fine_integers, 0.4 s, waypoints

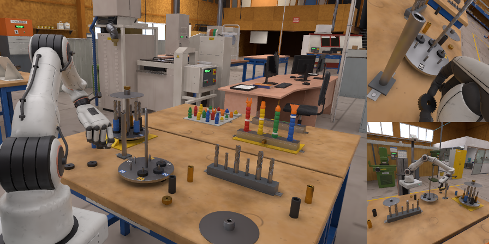R 610 201 69, 1 1 -100, -34 -94 -1, 19, tips 24 39 155, 25 93 156, 9 64 89, -14 61 79, -31 59 72. Base. Camera -402 -498 539, 91 30 -28, 32 -95 3
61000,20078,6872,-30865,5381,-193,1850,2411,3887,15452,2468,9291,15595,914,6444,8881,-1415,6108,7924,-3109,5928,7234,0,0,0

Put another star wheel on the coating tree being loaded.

54746,4878,7174,-28699,13029,-43,350,2478,4942,15090,2629,8290,15198,916,6447,8870,-1434,6146,7856,-3034,5880,7296,-9,-2,-1
